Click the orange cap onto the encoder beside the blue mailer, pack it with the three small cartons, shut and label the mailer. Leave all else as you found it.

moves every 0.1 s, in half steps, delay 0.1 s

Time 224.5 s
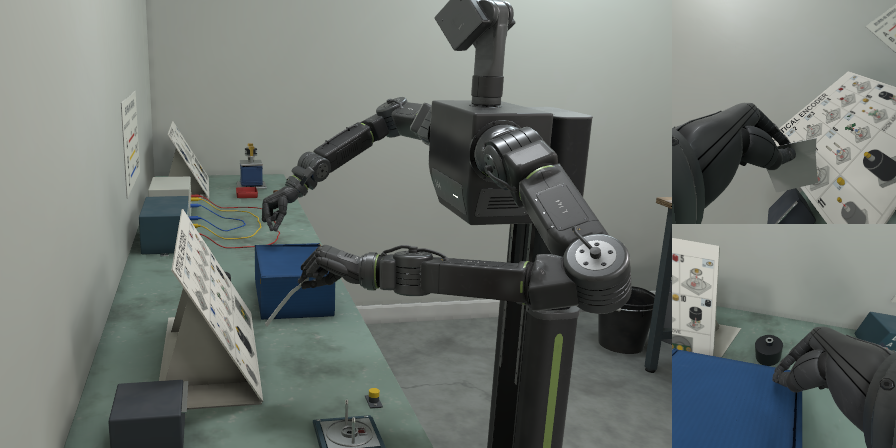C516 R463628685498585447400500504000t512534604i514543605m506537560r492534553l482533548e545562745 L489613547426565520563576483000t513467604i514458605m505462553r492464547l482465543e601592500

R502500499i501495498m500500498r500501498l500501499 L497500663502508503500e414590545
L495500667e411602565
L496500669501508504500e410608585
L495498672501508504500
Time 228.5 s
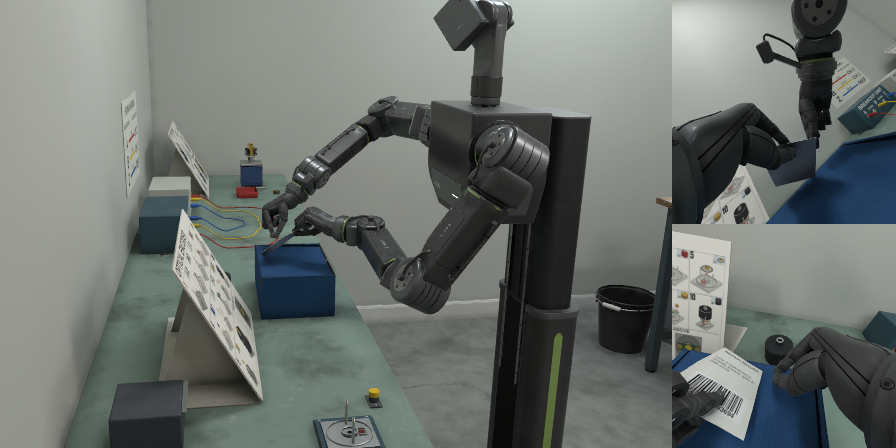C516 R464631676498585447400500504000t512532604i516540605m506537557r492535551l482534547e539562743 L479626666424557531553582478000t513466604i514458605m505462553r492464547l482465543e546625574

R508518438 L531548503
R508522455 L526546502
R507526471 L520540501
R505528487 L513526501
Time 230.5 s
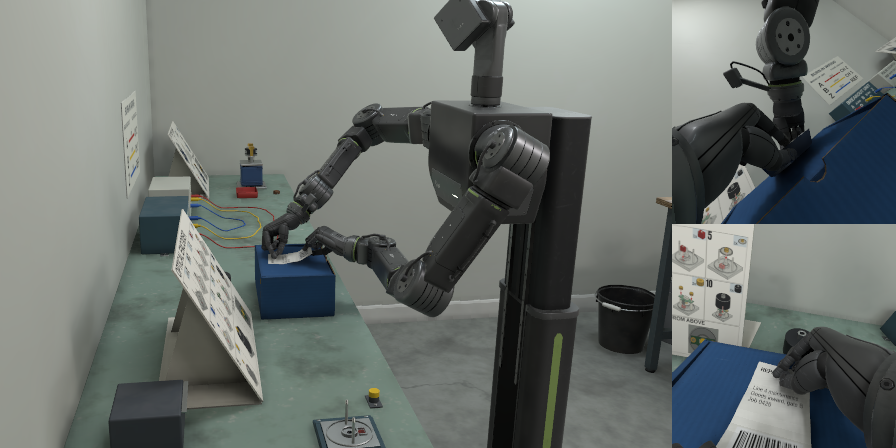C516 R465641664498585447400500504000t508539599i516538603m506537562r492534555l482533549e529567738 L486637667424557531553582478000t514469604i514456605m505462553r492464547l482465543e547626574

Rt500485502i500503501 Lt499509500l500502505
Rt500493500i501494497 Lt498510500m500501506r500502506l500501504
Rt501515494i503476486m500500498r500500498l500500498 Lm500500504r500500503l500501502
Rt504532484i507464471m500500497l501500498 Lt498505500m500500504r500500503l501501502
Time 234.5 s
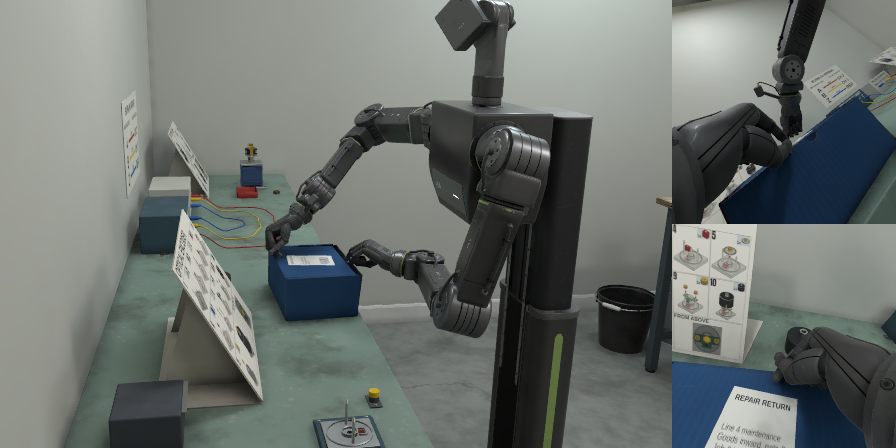C516 R467641663499585447400501504000t527553594i517530599m505537556r492534551l482533546e530567739 L513643660423555533551583480000t516457598i513447606m506463562r492466556l482467550e565634565

Rt491511493i505479483r500500498l500501498
Rt490504498i504485490m500500498r500500498 Lt507549504
R498498504t489497502i502492496m500500498r500501498l500501498 L497520507
R500492503t487490505i500500501m500500498r500501498 L506516508t506549504
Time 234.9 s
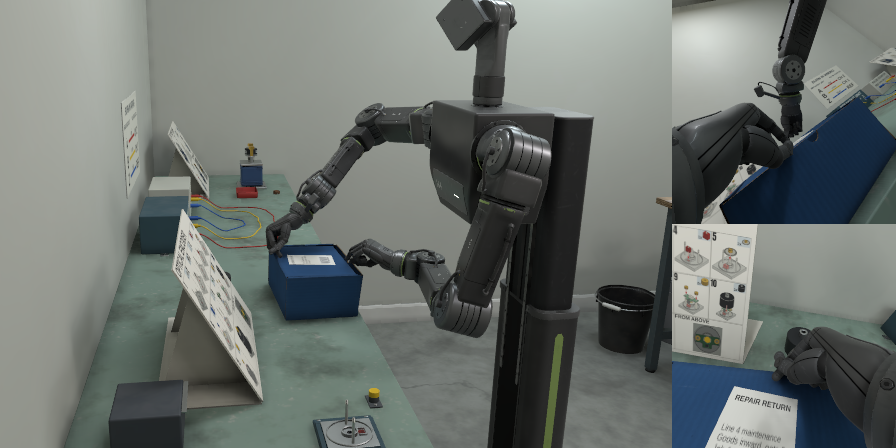C516 R467640663498585447400500504000t527553594i516532601m505537554r492534548l482534544e530567739 L513642660423555533551584480000t516458599i513448605m506463562r492466556l482467550e565634565

R501484502t487483507i499507503m500500498r499501498l500501498 L515514511496500498500
R506480501t488484508i499507503m500501499r499501500l500501500 L526512516495498496500
R512478496i498505501m500501502r499501501l500501501 L533516519495496496500
R519480492i498505501m500500503r500501503l500500503 L534522518495494496500t505546503
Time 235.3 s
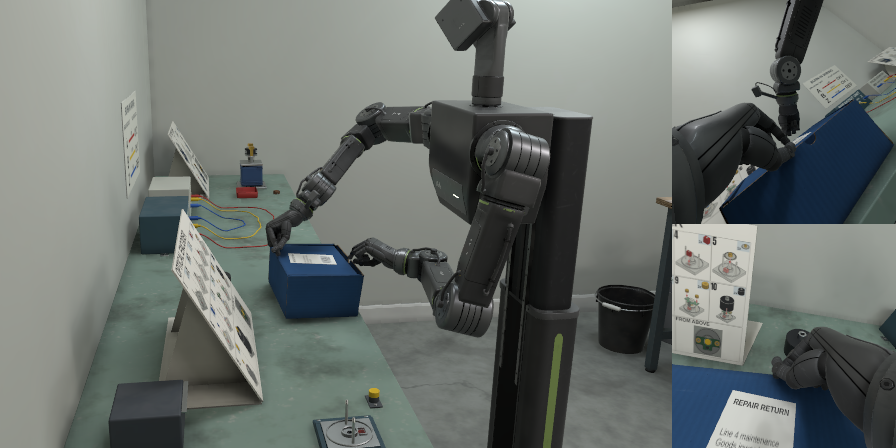C516 R467638664498585447400501504000t525546597i515537603m505537552r491535547l482535542e531566739 L516643661424557531553582479010t520478605i513448605m506463562r492466556l482467550e566634566

R524484488i498504500m500500504r500500503 L526518513496494498500t494492500e535504526
R527488486t491492503i498504500l501499502 L515526504t491474501e534504518
R522492487i498504500m500500502 L500534500t493472500
R514496492t492492503r500500501 L488534496t496484499
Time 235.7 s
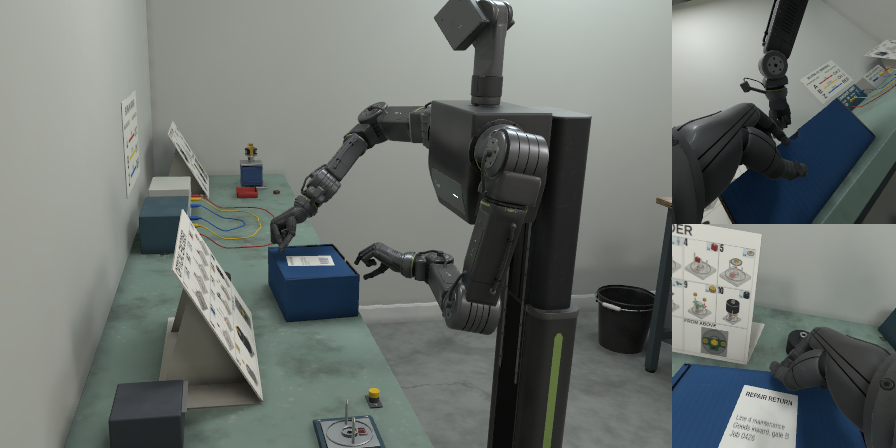C516 R470636663498585447400500504000t524541600i515537603m505537556r492535550l482534545e533566740 L519647664423558528554581479017t515485606i513448605m506463562r492466556l482467550e571635570

Ri497505501 L479530495
L475520493t499497499
Rt493493502 L474512491
Ri496505501 L476506490
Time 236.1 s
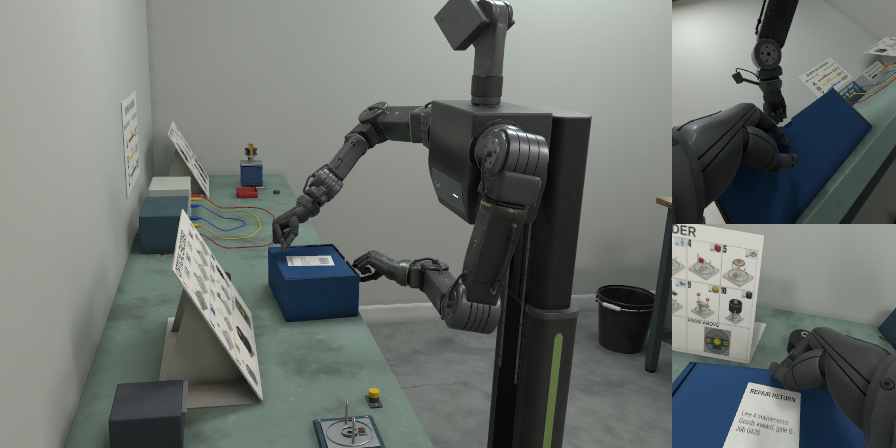C516 R471635662498585447400501504000t524540600i515537603m505537557r492535551l482534546e533566741 L516651663423558528554581479006t513474605i513448605m506463562r492466556l482467550e571635571

Rt493493502 L476504490
L477504492
Rt494493502i496506501 L480502492
Rt494493502 L487502495i499496501
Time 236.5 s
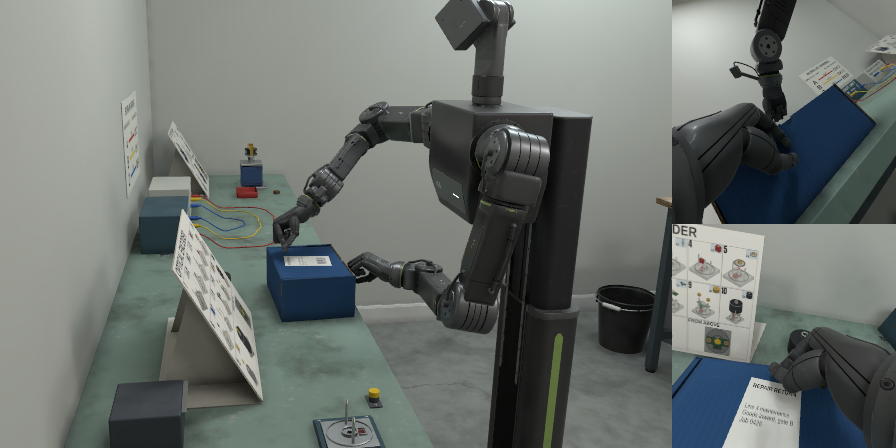C516 R472635662498585447400501504000t524539599i515537603m505537557r492535551l482534546e533566741 L512652662424558528554581479004t513474604i513450605m506463562r492466556l482467550e569635570

Rt494493502i495506501
Li499496501
Li499496501
hold
Li499495501
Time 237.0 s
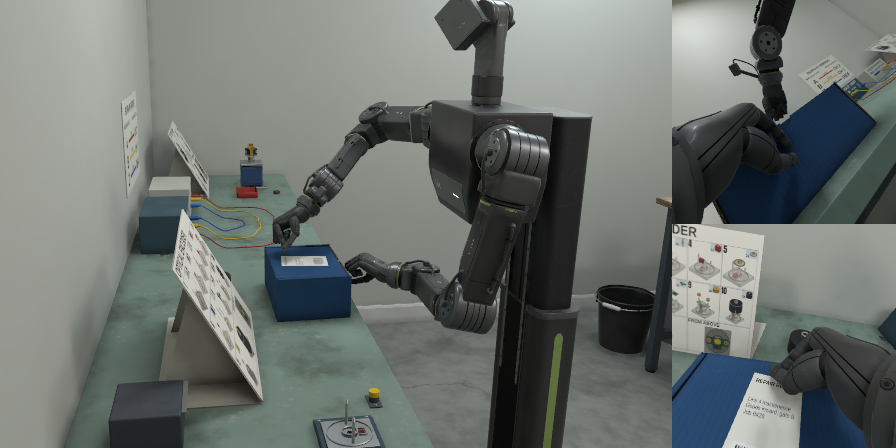C516 R472635662498585447400501504000t524538599i515537603m505537557r492535551l482534546e533566741 L511652661424558528554581479005t513474604i513449605m506463562r492466556l482467550e569635570

R502506499
R502512499 Li499495501
R502522499
R504526499 Li499495501
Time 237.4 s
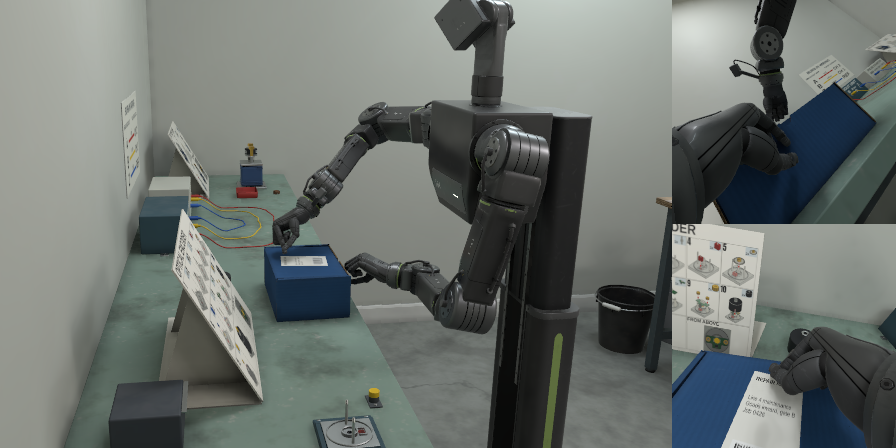C516 R471637662498585447400501504000t524538599i515537603m505537557r492535551l482534546e533566740 L511652661424558528554581479005t513474604i513449605m506463562r492466556l482467550e569635570

R510528500
R514524502t495494502
R524516503 Li499495501
R533510502
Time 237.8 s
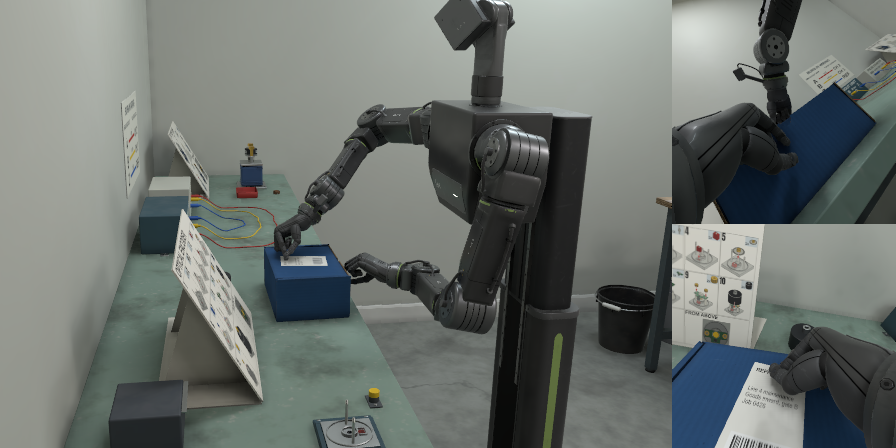C516 R473641662498584446400500504000t524538599i515537603m505537557r492535551l482534546e532568740 L511652661424558528554581479006t513474604i513448605m506463562r492466556l482467550e569635570

R542510505
R547510504
R548510503
R548510503
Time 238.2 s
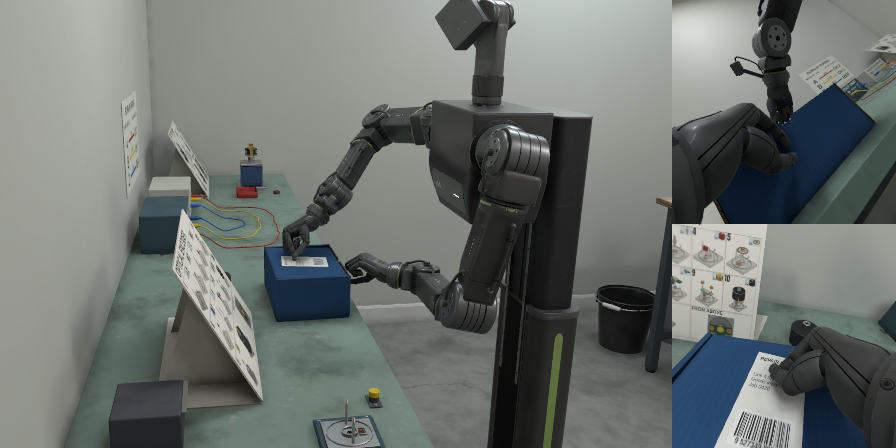C516 R478641663498584446400500504000t524537599i515537604m505537557r492535551l482534546e535568741 L511652661424558528554581479005t513474604i513448605m506463562r492466556l482467550e569635570

R549508505
R552512505
R555514506t499514494i500481492m500500501l500500501 Li499494501
R549512505t502530484i505469479m500499500l500500501
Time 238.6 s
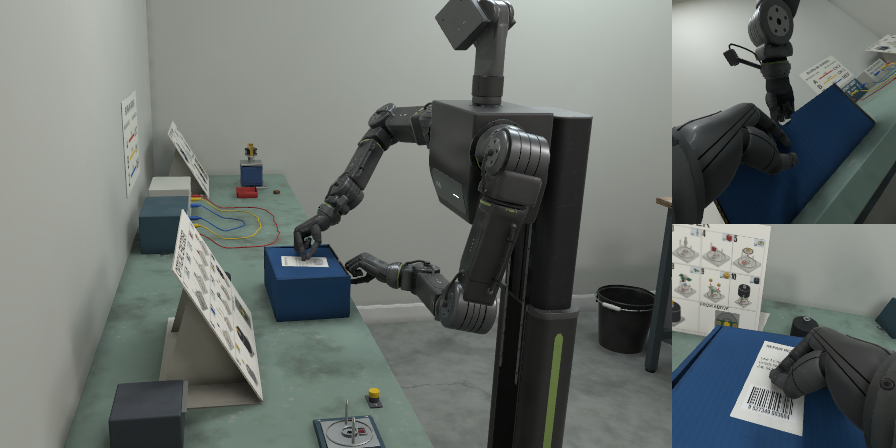C516 R486641664497584446400499504000t519533601i514542605m505537557r492535551l482534546e540567743 L511652661424558528554581479005t513474604i513448605m506463562r492466556l482467550e569635570

R543510502t504534477i505466471m500500498r500501498l500500498
R534504500t501526484i498474481
R526508502t498516490i499480487m500500498
R514502500t494500500i498499500m500500498r500501498l500501498
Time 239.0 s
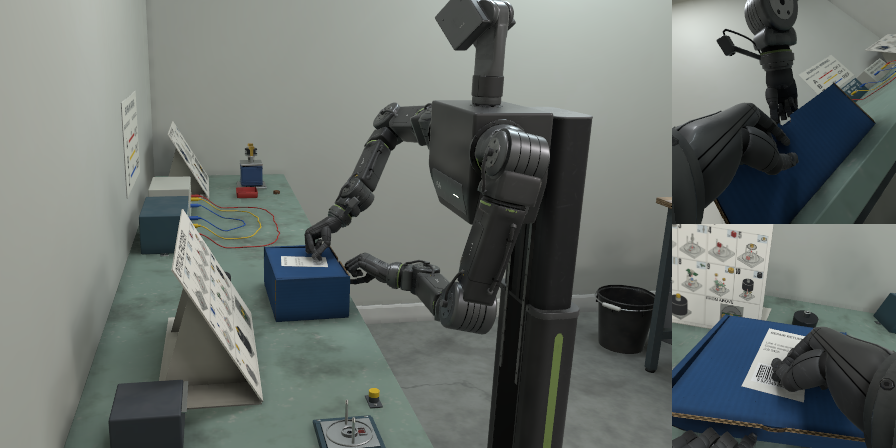C516 R492642665498585447400500504000t525545596i516530599m505537555r492536549l482534544e544567745 L511652661424558528554581479006t513474604i513447605m506463562r492466556l482467550e569635570

Rt492492504i495508504m500500498
R506498498t492490504i494511505m500500498r500501498
Ri493512504m500501500r500499500 Li499496501
Rt493492503i494509503m500500502r500499501l500499502
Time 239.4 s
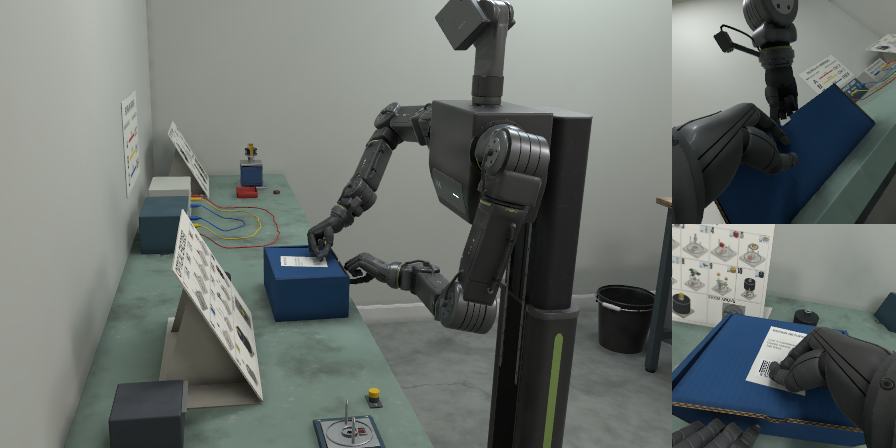C516 R493642664498584446400500504000t524539598i515535602m505537553r492537547l482535543e544567745 L511652661424558528554581479006t513474604i513446606m506463562r492466556l482467550e569635570

Rm500500503r500499502 Li499497500
Rr500499502l501499503 Li499498500
Rm500500502r500499502
Rt494493503
Li499499500
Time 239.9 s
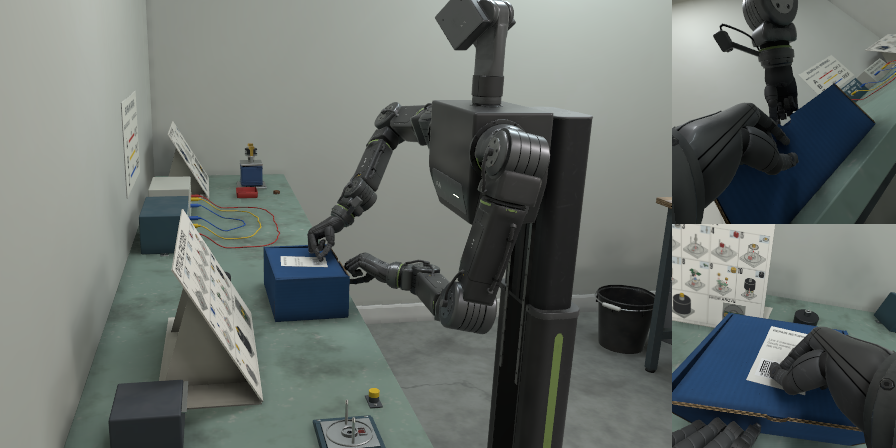C516 R494642664498584446400501504000t524539598i515535602m505537557r492535550l482534546e545567745 L511652661424558528554581479006t513474604i513446605m506463562r492466556l482467550e569635570

hold
hold
hold
Li500500501
hold
hold
hold
hold
Li500500499
Rt495494502
hold
hold
hold
hold
Ri495508503
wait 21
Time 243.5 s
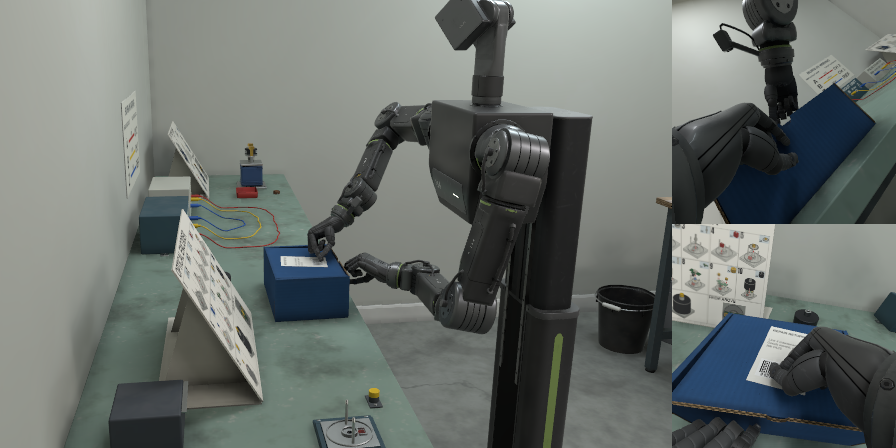C516 R494642664498584446400501504000t524538598i515535602m505537557r492535550l482534546e545567745 L511652661424558528554581479006t513474604i513448605m506463562r492466556l482467550e569635570

hold
hold
hold
hold
hold
hold
hold
hold
hold
Rt494495502
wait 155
R500486500t499491503i495511504m500500501r500500501 L510492500t500507500i500494500
R500468503t497480504i494523505m500499503r500500502l500500501 L520482501t500512500i500488500
R497448509t496469503i493534504m500500505r500498503l500499503 L527468493t500517500i500483500
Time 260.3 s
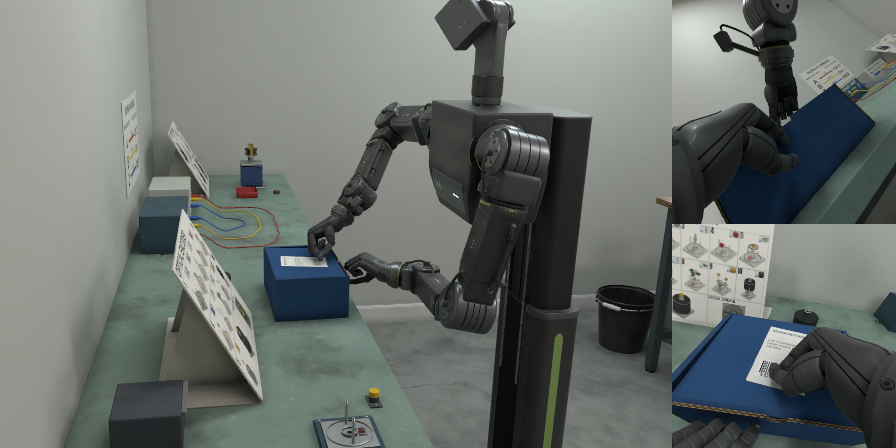C516 R493641665498585447400501504000t524535599i514541604m505537557r492535551l482534546e545566745 L512652662424558528554581479010t513477604i513445605m506463562r492466556l482467550e569635570

R495438521t494473501i495529501m500500505r500498503l500499503 L528456481
R488440542t495483501m500500502l500499503 L525444466
R480446565t496494501m500500501r500500501e574470512 L518436453
R472454585t497499501r500501501l500500501e577472510 L514432444
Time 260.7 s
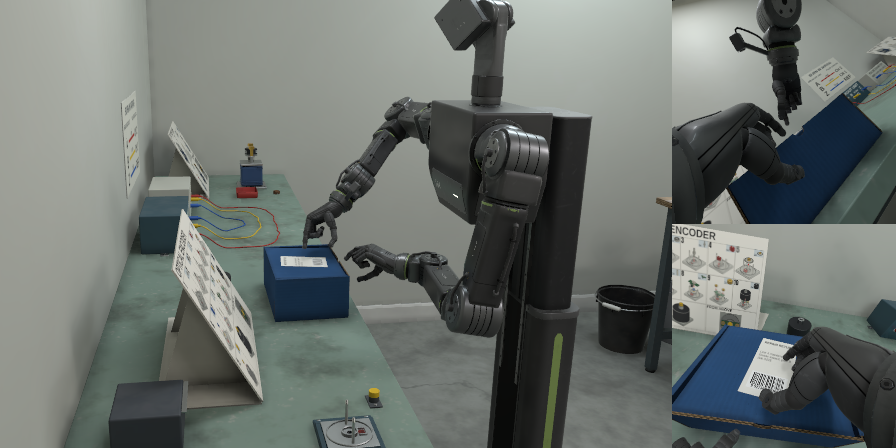C516 R492632669499585447400501504037t517506602i510574607m506537562r492533554l482532549e552563747 L516645658424558528554581479032t513491604i513430605m506463562r492466556l482467550e571635566

R468458598t498501501e568464506 L507432437501496502500e503496444
R466458604t498501501e553454502 L499438425501494502500e500492441
R465460607r500500501e535444498 L488442413501490502500e500490437
R462458607e524444496 L479448403500488500500e501486431
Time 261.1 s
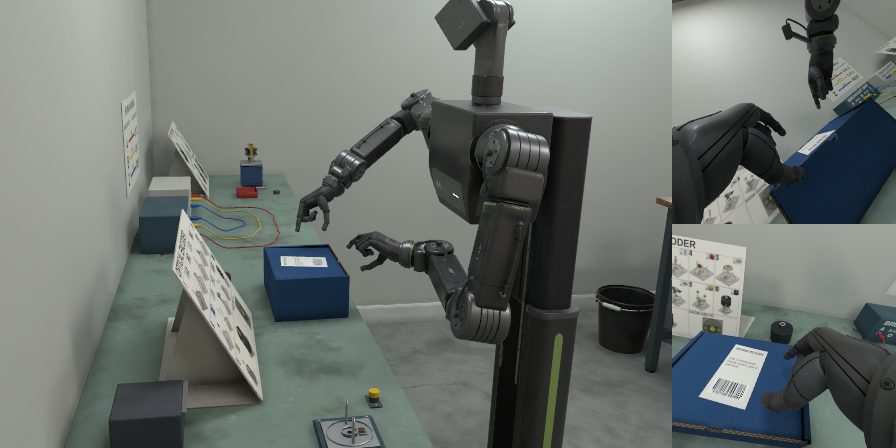C516 R487626685499585447400501504037t515506604i510575607m506537562r492533555l482533550e563557748 L516634648423558527555581480033t513492604i513430605m506463562r492466556l482467550e572635557

R462458607t499501500e522462497 L471450396500484500500e501482428
R462458607 L468452391500484500500e501480428
R466458604 L467452389501482502500e500476427
R471462591 L467452389501482502500e506474428
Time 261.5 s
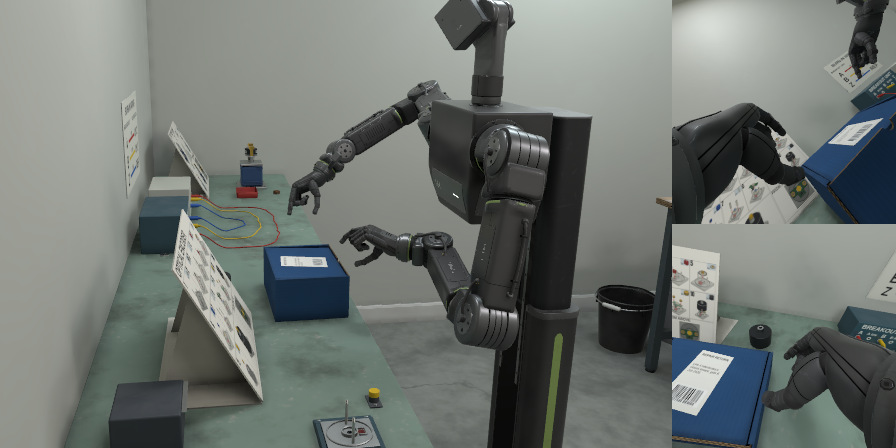C516 R480620703499585447400501504036t514507604i510575607m506537562r492533555l482533550e567550748 L512626631422559521557581484033t513492604i513430605m506463562r492466556l482467550e572632545

R478468576t499501501 L468454391500484503500e524478437
R485478549 L472458400498484501500e527478445
L478464416498486501500e520480455
L486476444e508486470
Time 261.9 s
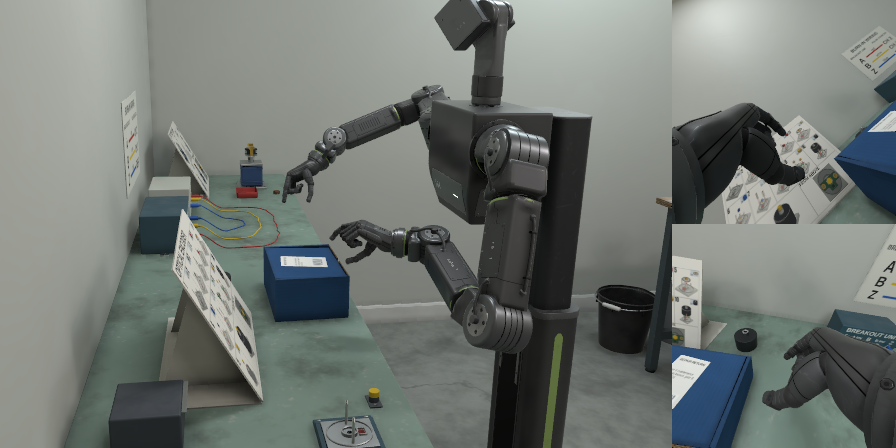C516 R476615715499584447400501504036t513508605i510575607m506537562r492533555l482533550e569553748 L506619614420559514558581489033t513492604i513430605m506463562r492466556l482467550e575628534

R501498502 L491488470
hold
hold
L503498498
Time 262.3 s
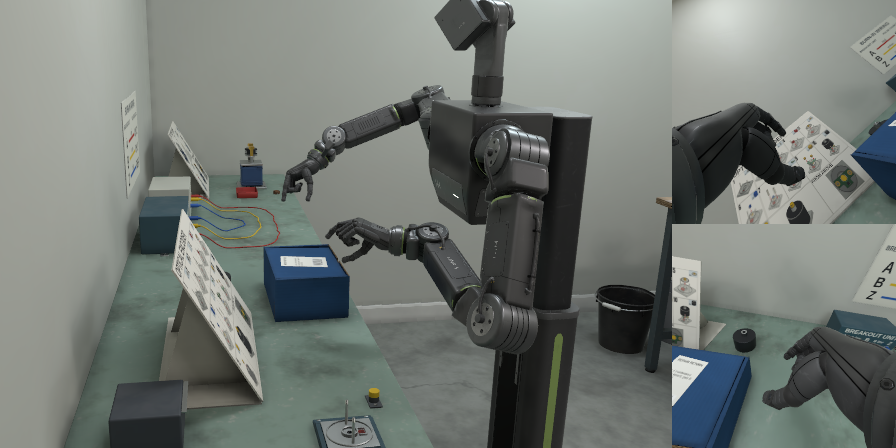C516 R476615716498585447400501504035t513508605i510575607m506537562r492533555l482533550e569553748 L504617609420558511558581491033t513492604i513430605m506463562r492466556l482467550e576626530

hold
hold
hold
L502500499
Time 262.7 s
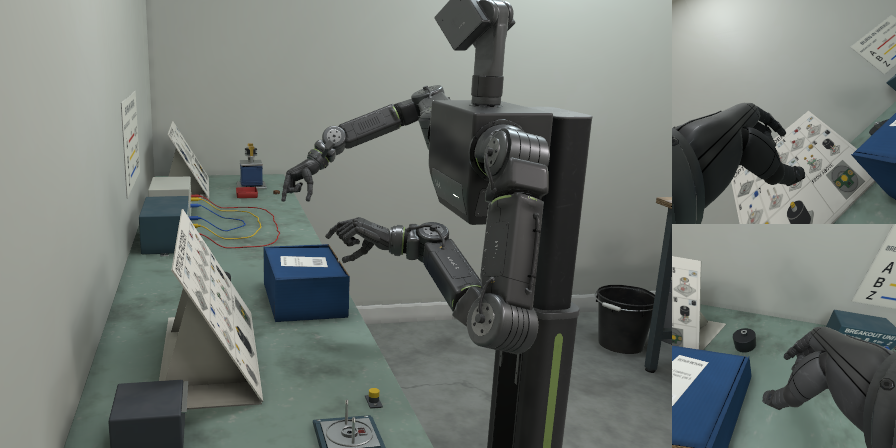C516 R476615716498585447400501504035t513508605i510575607m506537562r492533555l482533550e569553748 L505617608420558511558581491033t513492604i513430605m506463562r492466556l482467550e576626530

hold
hold
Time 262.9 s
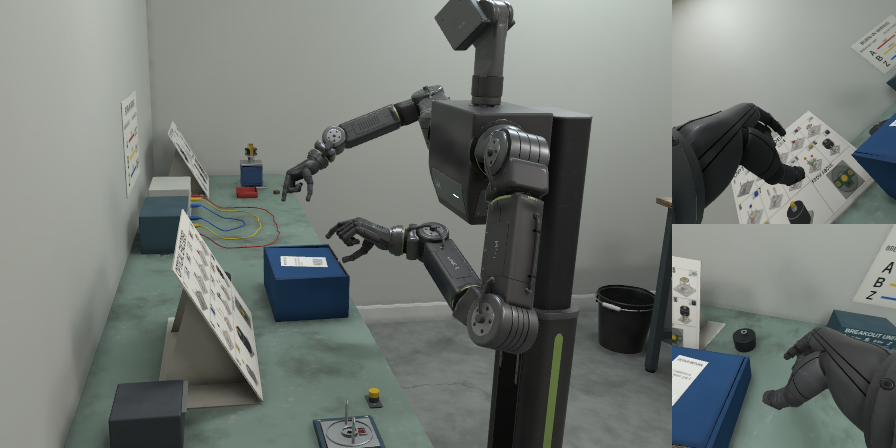C516 R476615716498585447400501504035t513508605i510575607m506537562r492533555l482533550e569553748 L504617609420558511558581491033t513492604i513430605m506463562r492466556l482467550e576626530

hold
hold
hold
hold
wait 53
done
